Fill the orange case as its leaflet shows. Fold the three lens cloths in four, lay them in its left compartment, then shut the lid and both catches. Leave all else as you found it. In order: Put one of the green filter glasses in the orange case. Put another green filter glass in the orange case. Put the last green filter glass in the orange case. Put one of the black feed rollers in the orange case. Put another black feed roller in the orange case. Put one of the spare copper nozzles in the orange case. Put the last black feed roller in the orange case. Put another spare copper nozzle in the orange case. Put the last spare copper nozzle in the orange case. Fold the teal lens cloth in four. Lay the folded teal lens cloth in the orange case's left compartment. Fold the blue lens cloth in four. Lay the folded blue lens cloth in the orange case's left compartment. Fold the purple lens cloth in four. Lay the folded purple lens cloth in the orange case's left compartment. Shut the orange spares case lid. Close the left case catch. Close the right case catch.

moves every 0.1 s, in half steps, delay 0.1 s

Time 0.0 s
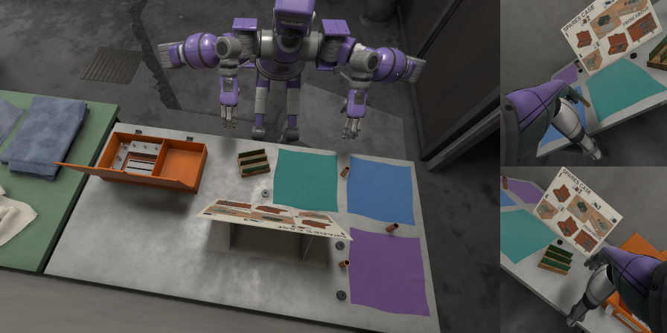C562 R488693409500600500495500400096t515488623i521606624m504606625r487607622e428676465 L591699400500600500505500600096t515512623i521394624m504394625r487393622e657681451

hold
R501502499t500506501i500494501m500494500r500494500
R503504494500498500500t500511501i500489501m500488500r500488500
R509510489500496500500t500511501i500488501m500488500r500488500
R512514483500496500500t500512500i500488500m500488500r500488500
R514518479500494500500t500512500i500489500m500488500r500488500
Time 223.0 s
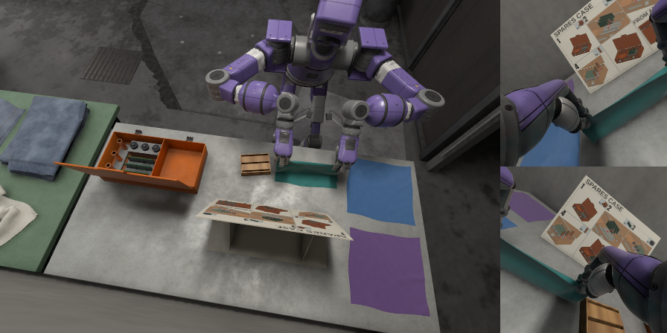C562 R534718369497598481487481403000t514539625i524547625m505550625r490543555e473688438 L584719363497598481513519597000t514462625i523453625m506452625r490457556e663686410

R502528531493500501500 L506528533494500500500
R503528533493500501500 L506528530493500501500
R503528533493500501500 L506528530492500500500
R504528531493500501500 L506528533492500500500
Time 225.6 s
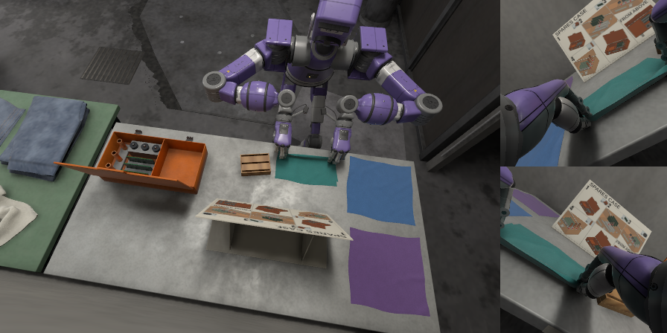C562 R536732385496596471487471405000t515540624i523551626m507552624r490542558e469697444 L586732379496595471513530595000t515461624i525451625m506449624r490458558e667694412

R502500511510500499500t500481501i500519499m500519501r500499506 L502500511510500499500t500518501i499480500m500481501r500501506
R502500511510500499500t500488501i500511500m500509501r500501504 L501500513510502499500t500511501i499488500m500490501r500500504
R502500511510500499500t500497500i500503500m500502500 L501500510511502498500i499495500m500496500r500501503
R502500511510500499500 L501500510511500498500
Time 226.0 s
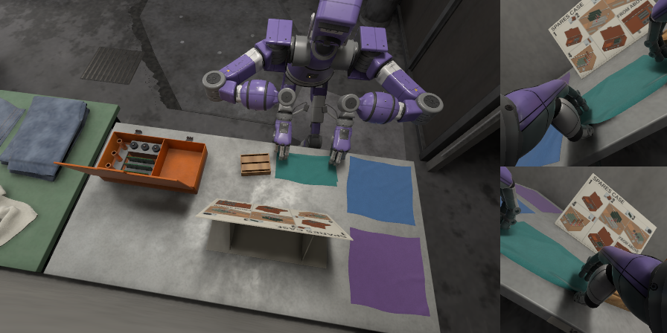C562 R537732388497597478486478403032t515523624i524571625m506571626r490540565e469696444 L587732381497597478514523596031t515476624i524430625m506430625r490459565e668694412

R502500511510500499500 L501500513510500499500m500501500
R502502511507500499500i500499500 L501500513510500499500t500499500
R501502510507500499500 L501500510507500499500
L500500506504500499500
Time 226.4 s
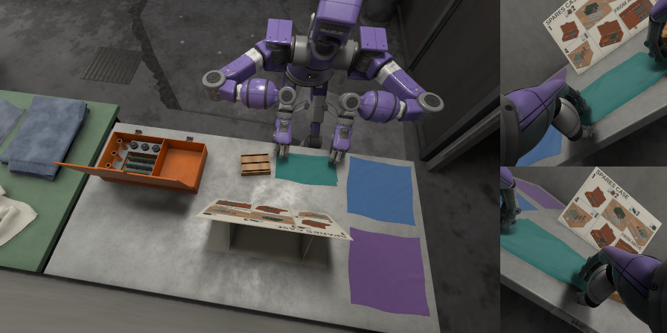C562 R537732390498599484486484402030t515524624i524569625m507570626r490540566e469695444 L587732384498599485514515598031t515476624i524431625m506431625r490460566e667693412

R500500503503500500500
hold
hold
hold
R499492499501500499500 L500492497504502499500t500506500i500494500m500494500
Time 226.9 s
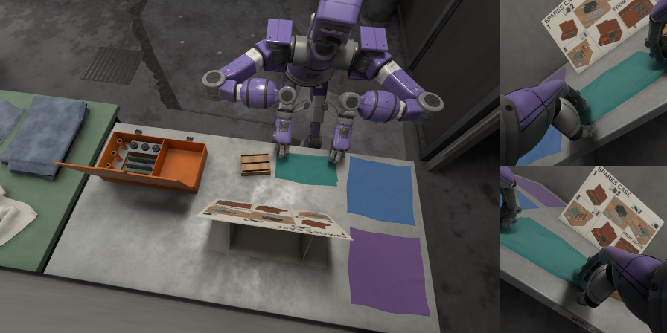C562 R537732391498599486486486402030t515524624i524569625m507570626r490540566e469695444 L587732385498599486514514598030t515475624i524431625m506431625r490460566e667693412

R499484499504500499500 L500480494509506498500t500510500i500490500m500490500
R497474497506500500500e500476497 L499464490514510498500e506470503
R499466496507500499500 L499456487517514498500
R497458494510500499500 L495456486514520498500
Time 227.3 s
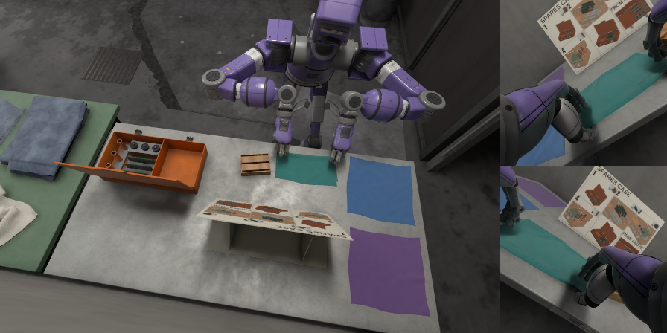C562 R537729391498599488486488402030t515524624i524569625m507570626r490540566e469693444 L587728384499600492518508598047t515483624i524422625m506422625r490460566e668689412

R495454494511500498500 L489464485511526498500
R492454497511498498500 L482476487507530499500
R487456498511498498500 L479488489503532500500
R482460498 L478494491500532500500
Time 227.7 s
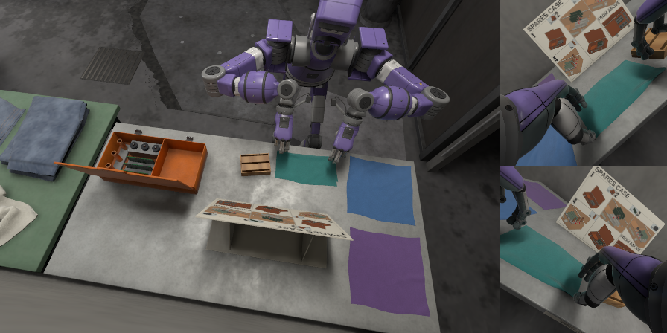C562 R536720390500600496487496401030t515524624i524569625m507570626r490540566e469687443 L585721381500600501535499594050t515485624i524421625m506421625r490460566e668686412

R475466499504502499500 L478496491499532501500
R466472501 L476496492499532501500
R460474501 L476496492500534500500
R459478503 L478496491500532500500e493498495
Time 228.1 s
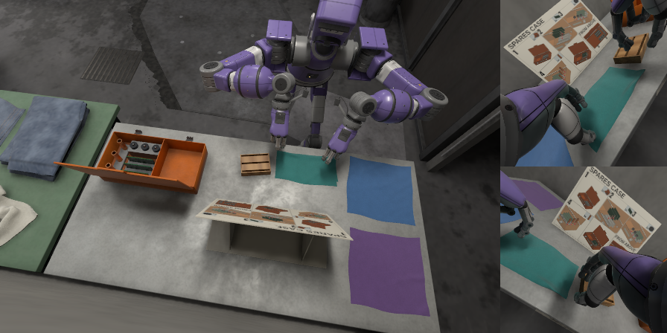C562 R531712390501600500486500401030t515524624i524569625m507570626r490540566e467684446 L580719379500600500556499583050t515485624i524421625m506421625r490460566e667687412

R456478502 L476496489500532500500
R455478504 L476496489499532501500
R456480505 L478496491499532501500
R457480504 L478496491500532500500
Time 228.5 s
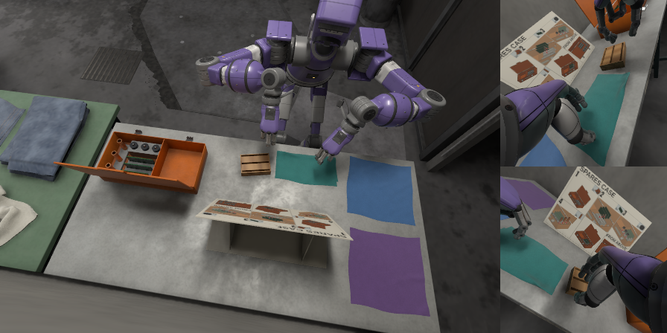C562 R522708391501600500486500401030t515524624i524569625m507570626r490540566e463684453 L575718377501600500575499567050t515485624i524421625m506421625r490460566e664687410

R456480502 L478496491500532500500
R455480504 L478496491501534501500
R455480504 L478496491501534501500
R459482503 L478496491500532500500
